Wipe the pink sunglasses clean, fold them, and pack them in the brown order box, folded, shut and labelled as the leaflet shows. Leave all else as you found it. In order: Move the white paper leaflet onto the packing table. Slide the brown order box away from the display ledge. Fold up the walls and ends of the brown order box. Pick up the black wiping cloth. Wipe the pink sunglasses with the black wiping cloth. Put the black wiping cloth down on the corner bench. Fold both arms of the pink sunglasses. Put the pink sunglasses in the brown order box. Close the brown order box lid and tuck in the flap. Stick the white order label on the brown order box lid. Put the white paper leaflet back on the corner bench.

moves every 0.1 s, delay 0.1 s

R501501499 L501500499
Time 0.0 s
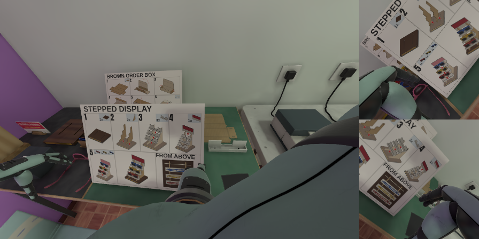C540 R502565267500600500524500597081t513490603i518589604m503590605e566504262 L403582290500600500475500403081t513510603i518411604m503411605e367554202 E515520

R501498498e501493495 L501498499
R500491497501500500500e500480488 L500491498501500500500e498484499
R500484497e499469483 L500484497e497473498
R500478496501500500500e500464481 L500478496501500500500e495467500
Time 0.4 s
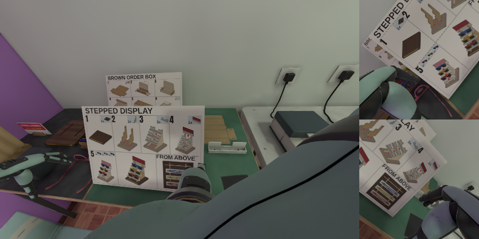C540 R502565267500600500524500597081t513490603i518589604m503590605e566502260 L403581291500600500475500403081t513510603i518411604m503411605e367553202 E515520

R500475497e501464481 L500474497e494465502
R501475499e502466482 L501475499e494467504
R502478500e501469484 L501478500e495471505
R501481500e500472487 L501480500e495473503
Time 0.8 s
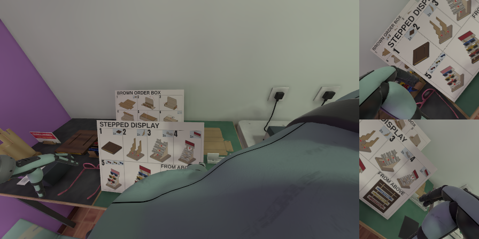C535 R504568276500600501525499597081t513490603i518589604m503590605e568502261 L405585300501600501475501403081t513510603i518411604m503411605e367555212 E515520

R501481499e499474489 L501481500e496474503
R501481499e500474489 L500481499e496475503
R501481499e499473488 L501480499e496475503
R501481500e499474488 L501481499e497475504
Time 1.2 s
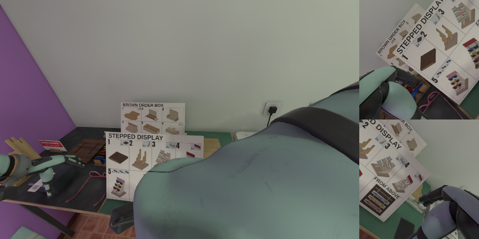C532 R506572284500600501525499597081t513490603i518589604m503590605e570503263 L407588308500600501474501403081t513510603i518411604m503411605e367557220 E515520

R501483500e499477490 L501483499e497477504
R501485500e499478491 L501484500e497479504
R501488500e498479492 L501488500499500500500e497480504
R501494500499500500500e498483495 L501494500e498485504
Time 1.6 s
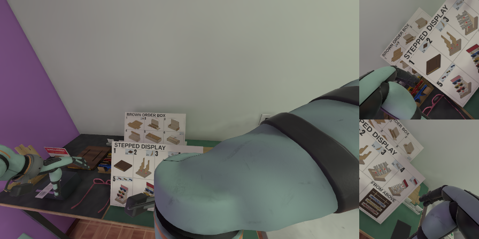C530 R508574289500600501526499597081t513490603i518589604m503590605e571503264 L409591314500600501474501403081t513510603i518411604m503411605e367557227 E515520

R501499500e499492497 Le498494504
Re500497498
R501501499
hold
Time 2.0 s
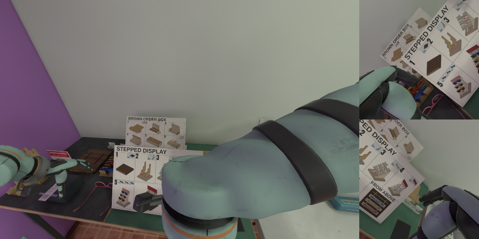C529 R509578293500600499526500597081t513490603i518589604m503590605e571504266 L410595317500600500474500403081t513510603i518411604m503411605e367558231 E515520

hold
E496507
E482529
E464559
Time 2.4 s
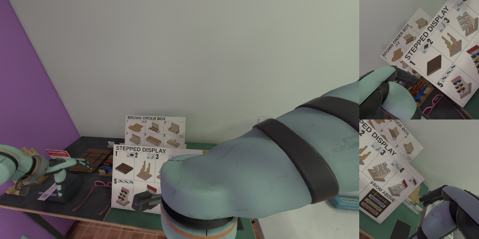C529 R509578292500600500525500597081t513490603i518589604m503590605e570504265 L410594316501600500474500403081t513510603i518411604m503411605e367558230 E515520

E449582
E447586
E459567
hold
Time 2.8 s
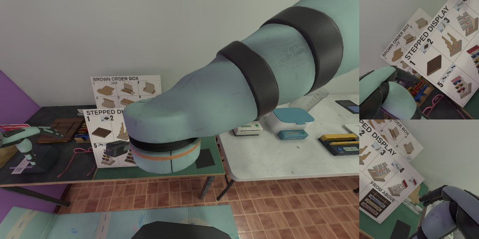C549 R495570295500600500505500600081t513490603i518589604m503590605e561496281 L393587298501600500495500400081t513510603i518411604m503411605e369550205 E503540

hold
hold
hold
hold
hold
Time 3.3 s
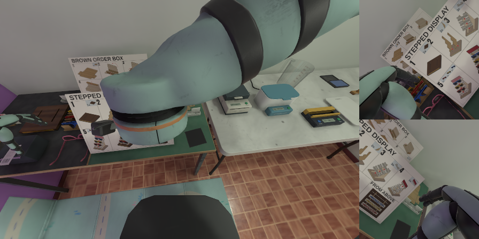C554 R491568296500600500499500600081t513490603i518589604m503590605e558494286 L389585294501600500500500400081t513510603i518411604m503411605e371549199 E500545

hold
R501501498500500501500
R499503496497501502500
R497507492492502504500e502504504
R494511487487504507500e503508507
R489513481482506510500e504512510
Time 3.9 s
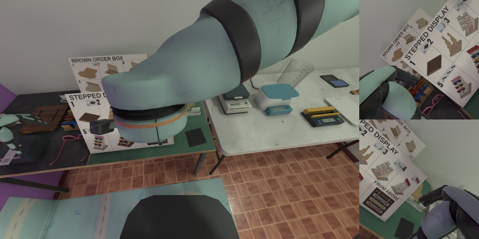C554 R490570294497600494501506600081t513490603i518589604m503590605e558495287 L389585294501600500500500400081t513510603i518411604m503411605e371549199 E500545

R485514475476509513500e504518513
R481511470470512515500e506523516
R477505466465515518500e509528518
R473497464459518520500e511533519
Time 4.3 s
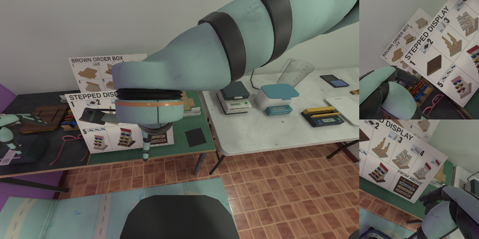C554 R482574283477589462510541591081t513490603i518589604m503590605e560503293 L389585294501600500500500400081t513510603i518411604m503411605e371549199 E500545

R469486467453523521500e513538519
R466473474448527521500e514543518
R466461487442531520500e516549517
R468451506437534519500e517553514
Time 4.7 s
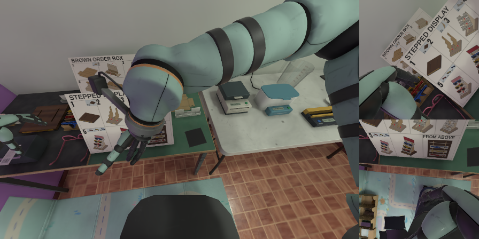C554 R467567268437537432512592538081t513490603i518589604m503590605e564519301 L389585294501600500500500400081t513510603i518411604m503411605e371549199 E500545

R474447529431537517500e518557510
R484448550425538514500e519560505
R496457570419536512500e518563500
R509474587414533510500
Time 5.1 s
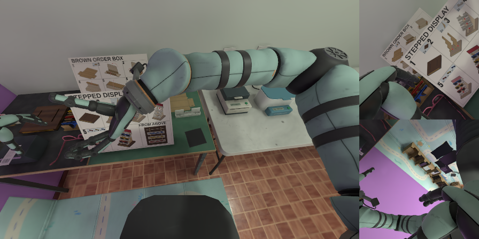C554 R454542280408466480484579440081t513490603i518589604m503590605e571542305 L389585294501600500500500400081t513510603i518411604m503411605e371549199 E500545

R521491582407524508500
R528500558401509511500 L501501499
R536514558402505515500
R546537572408509515500
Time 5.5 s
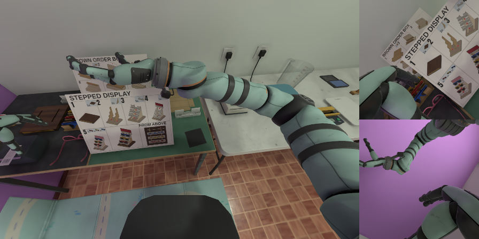C554 R461536316417490554454458422081t513490603i518589604m503590605e578570301 L389585294501600500500500400081t513510603i518411604m503411605e371549199 E500545

R554559571413510515500
R557571557417509516500e513549467
R556575539422508517500e510546465
R553575522428507518500e509539464
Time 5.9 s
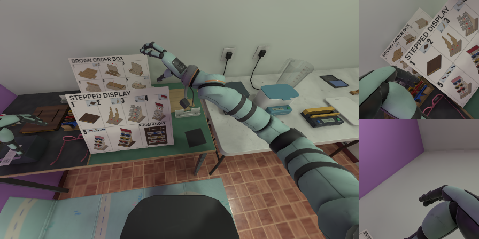C554 R479556342419540544465408518081t513490603i518589604m503590605e585592289 L389585294501600500500500400081t513510603i518411604m503411605e371549199 E500545

R549570508434506519500e509533464
R545562496441505519500e509527465
R541554489447504519500e508522468
R536544486455503517500e507517471
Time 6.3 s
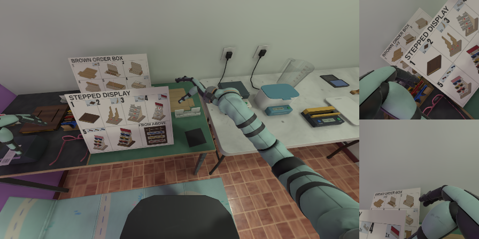C554 R503590348408538499490478597081t513490603i518589604m503590605e590606273 L389585293501600500500500400081t513510603i518411604m503411605e371549199 E500545

R531536485462502515500e506513475
R526528485469501513500e506509479
R521520486476501511500e505506483
R516514489483501508500e504504488
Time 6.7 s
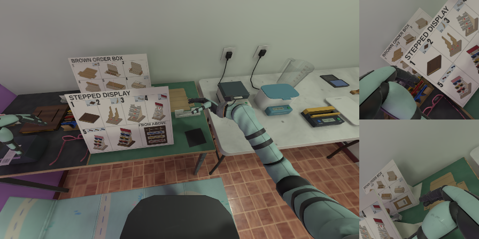C554 R517605342401511487492535593081t513490603i518589604m503590605e592613260 L389585293501600500500500400081t513510603i518411604m503411605e370549199 E500545

R510509493490500505500e503502494
R505504497
R501502498499500500500
R500501499
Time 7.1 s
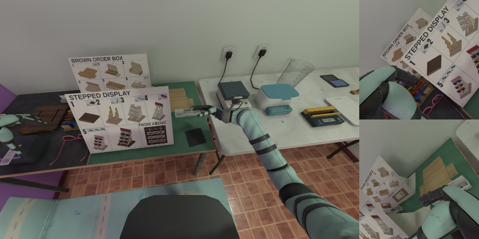C554 R521608339401500487489550586081t513490603i518589604m503590605e593615256 L389585294501600500500500400081t513510603i518411604m503411605e370549199 E500545

hold
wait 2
R501501499
R502501498
hold
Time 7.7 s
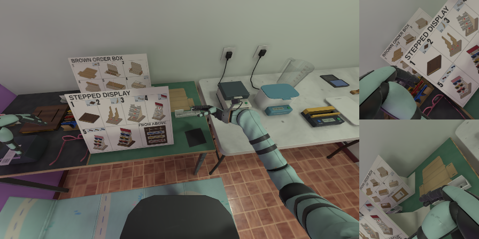C554 R521608339401500487489550586081t513490603i518589604m503590605e593615256 L389585293501600500500500400081t513510603i518411604m503411605e371549199 E500545

hold
R499501499m500499500 L500501500500499499500
R493501499t500506501i500494501m500494500 L496506505498497490500t500494501i500506501m500506500
R486502498t500511501i500489501m500488500 L492511511496494481500t500489501i500511501m500512500
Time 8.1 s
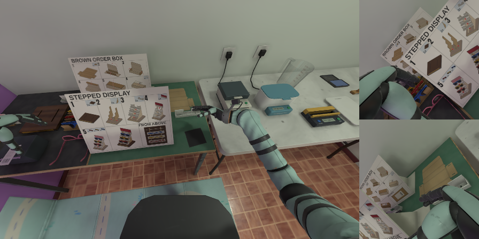C554 R521608339401500487489550586081t513490603i518589604m503590605e594615256 L389585294501600500501500400081t513510603i518411604m503411605e370549199 E500545

R482503498t500511501i500488501m500488500 L490514513495492477500t500489501i500512501m500512500
R482502498t500512500i500488500m500488500 L490514513496492477500t500488500i500511500m500512500
R483502499500499500500t500512500i500489500m500488500 L490514512496492477500t500489500i500511500m500512500
R484503500t500512500i500489500m500488500 L490514512496492477500t500488500i500511500m500512500
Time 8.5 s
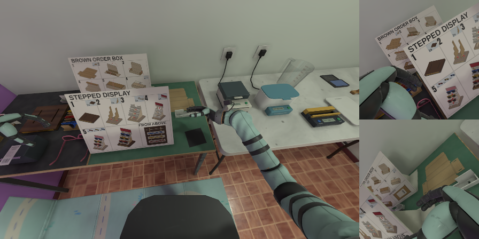C554 R514609338401500487489550586062t513502605i518576606m504577605e590616257 L386590299534594495510491401062t513498605i518424606m503423605e369549204 E500545

R485504502t500513500i500489500m500488500 L491514512496492477500t500487500i500511500m500512500
R486505504t500511500i500488500m500488500 L491515512496492477500t500489500i500512500m500512500
R486506505t500510500i500494500m500495500 L491515512496492477500t500490500i500506500m500505500e497514518
R486506506t500503500i500495500m500495500 L491515512496492477500t500497500i500506500m500505500e500527517
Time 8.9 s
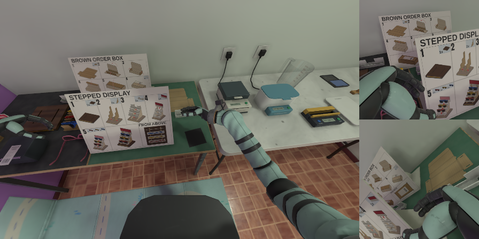C554 R506611339401500486488550586030t513517605i518560606m504560605e585616260 L382596306569572495517478404031t513483605i518440606m503440605e368551212 E500545

R487505505t500503500 L491515512496492477500t500497500m500503500e502538516
R488504503t500503499i500495499 L492515512496491477500t500497499i500505499m500503499e505542516
R489502501t501512497i500491498m500495499 L493516512495491477500t501488497i500509498m500505499e508542518
R490502500t500501500i500499500m500499500 L493516512495492477500t500499500i500499500m500501500e510540521
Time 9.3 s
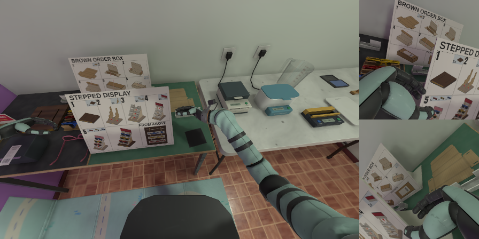C554 R500613341401500486488550586023t513521605i518557605m504557605e581617262 L379602311588547500518466408024t513479605i518444606m504443605e369567220 E500545

R491502500i500502501e490502502 L494517513496492477500i500497501e513538523
R491501499 L497518516496492478500i500495501m500498501e516535525
R491501499m500501500 L504519521496494482500e518532529
R491501498i500501500 L513519524497495487500m500499500e519529528
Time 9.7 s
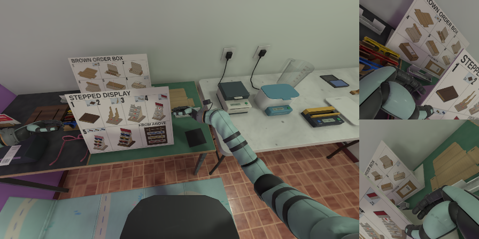C554 R495613342401501486488550586021t513523604i518556606m504556605e577617263 L376609319599509510513453413022t513477604i518444606m503444605e375585230 E500545

R491501498 L521513519499497493500e517524515
R491500498 L526505511e512517502
R492500497 L527502505e507512494
R492500497 L525500502e505508492
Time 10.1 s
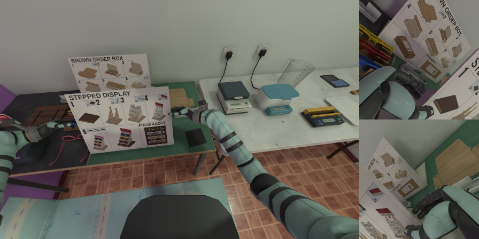C554 R491613341401500486488550586022t513522605i518556606m504557605e574618263 L384613326599500513511450414023t513478605i518443606m503443605e382596237 E500545

L515500501
R499501500 L505500500
hold
hold
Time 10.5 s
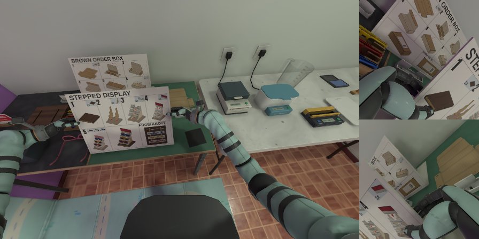C554 R489613341401500486488550586022t513522605i518556606m504557605e572618264 L391613327599500513512450414023t513478605i518443606m503443605e384599235 E500545

hold
hold
L501501498
hold
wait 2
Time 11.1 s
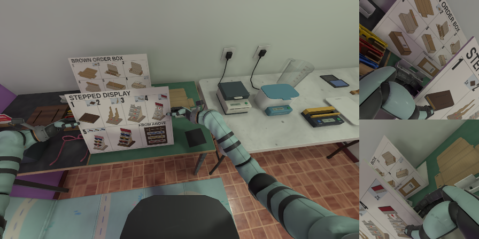C554 R489613341401500486488550586022t513522605i518556606m504557605e572618264 L391613327599500513512450414023t513478605i518443606m503443605e384599235 E500545

Rt500505500i500494500m500495500 Lt500494500i500506500m500505500
hold
Rt500505500i500494500m500495500 Li500506500m500505500
Rt500505500i500493500m500495500 Lt500495500i500506500m500505500
Rt500505500i500493500m500495500 Lt500495500i500506500m500505500
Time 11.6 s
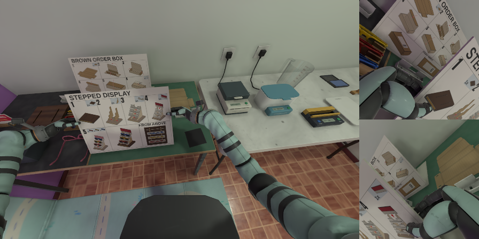C554 R489613341401500486488550586011t513527605i518551606m504552605e572618264 L391613327599500513512450414012t513473605i518449606m504448605e384599235 E500545

Rt500505500i500493500m500495500 Lt500495500i500506500m500505500
Rt500505500i500494499m500495500 Lt500495500i500502499m500505500
Rt500505500i500497499m500495500 Lt500495500m500505500
R501494498t500505498i499494498m500499499 L502494498t500498499i500503499m500501499
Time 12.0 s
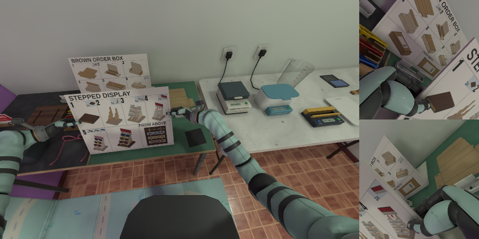C554 R489613341401500486488550586001t513532605i518544606m504546605e572618263 L391613327599500513512450414002t513468605i518454606m503454606e384599235 E500545

R502483496t502517493i498487495m500496497 L503483496t501488495i499511497m500504498
R511479493t504527486i498479490m500492495 L511478494t503477488i498518492m501508495
R526482489500501501500t505529484i499477488m501491495 L526481492500501500500t505471483i498522489m501511494
R540488486500502501500t505529484i500477488m501490495 L539487491500502500500
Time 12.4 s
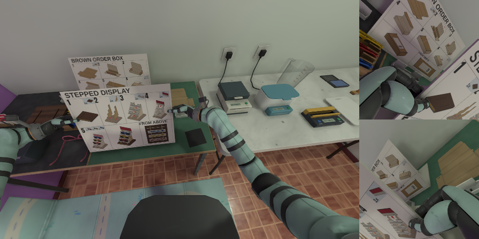C554 R492606339401501487489550586000t512534604i516543606m503545605e575617264 L395607326599500513512450414000t512466604i519456605m504454605e382597231 E500545

R548494484 L546494491500502500500t505471484
R551498484500501500500 L550498491500502500500t505472484m499511494
R551499484500502501500e533497475 L550499491500502499500
R551500484e531496473 L550500491500503499500
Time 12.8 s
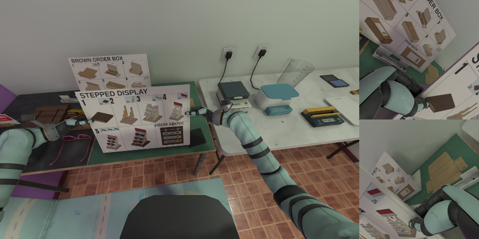C554 R512604333400501490492550586000t512534604i517543606m504545605e590617256 L415604322599501511510450414000t512465604i518457605m504455605e383600224 E500545

R551500484501501500500e531492474 L550500491
R552499484501501500500e530490473 L550499491500502500500
R552500484500501501500e528489473 L551499491500503500500e508509501
R551500484500502501500e525488473 L550500491
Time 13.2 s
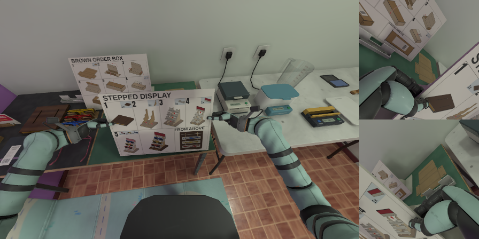C554 R535603326400501493494550586000t512534604i517543606m504545605e603614243 L437603319600501508507450414000t512465604i517457605m502455605e386603221 E500545

R551499484e522487473 L550499491500502500500
R551499484500501500500e519487475 L550499490500503500500
R551499484500502500500 L550500491
R550500484 L549500491500502500500
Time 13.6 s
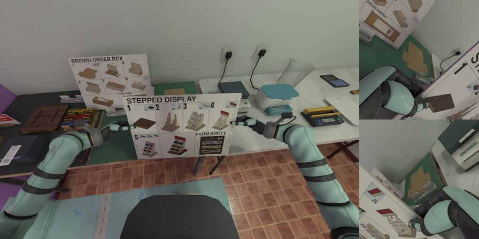C554 R557603320400501496497550586000t512534604i517543606m504545605e612609230 L459603315600501504504450414000t512465604i517457605m502455605e391608224 E500545

R550500484501501501500 L549499491501503500500e521516514
R550499484501502501500 L550499491e528520514
R550499484500502501500 L550500491500502500500e531520515
R538499487t506529484 L538500493
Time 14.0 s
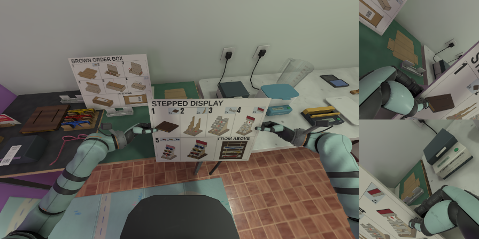C554 R579602313400500499499550587000t512534604i517543606m504545605e617603220 L481603312600500502502450413000t512465604i517457605m502455605e400615229 E500545

R518499494 L517500496
R503500498
hold
hold
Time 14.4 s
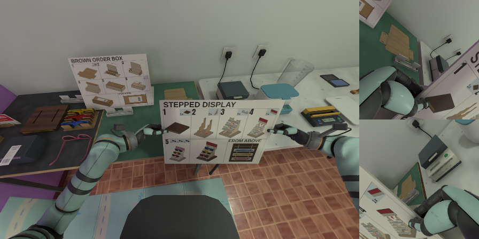C554 R587602311400500500499550586000t512534604i517543606m504545605e620600217 L488602310600500501501450413000t512465604i517457605m502455605e407619231 E500545

hold
hold
L498501499500501500500
L498502499
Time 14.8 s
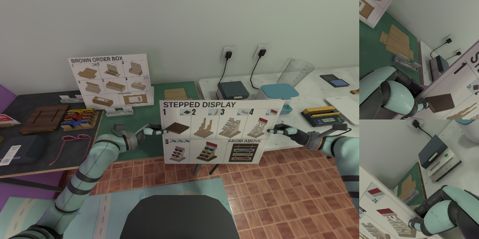C554 R587602311400500500499550586000t512534604i517543606m504544605e620600217 L488602310600501500501450413000t512465604i517457605m502455605e407619231 E500545

hold
R499501499
hold
hold
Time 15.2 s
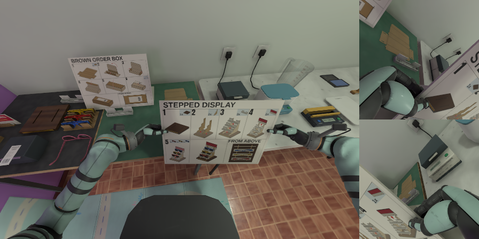C554 R586602311400500500499550586000t512534604i517543606m504544605e620601217 L488603310600501500500450413000t512465604i517457605m502455605e406619231 E500545

B500495501
B500487502
B501477504
B501468506
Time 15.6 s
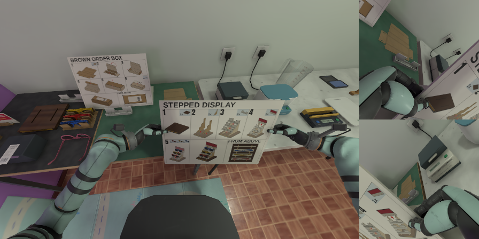C554 R587602311400500500500550586000t512534604i517543606m504544605e620601217 L489603310600500500500450413000t512465604i517457605m502455605e407619232 E500545

R505502500 B501460508
B501453509
B501446510
Lt507472484 B501440511
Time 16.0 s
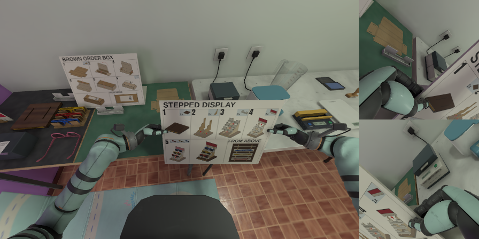C554 R587602311400500500500550586000t512534604i517543606m504544605e617601217 L488603310600500500500450413000t512465604i517457605m502455605e404619232 E500545

L501500499 B502437511
B502434512
B502433513
B502433513
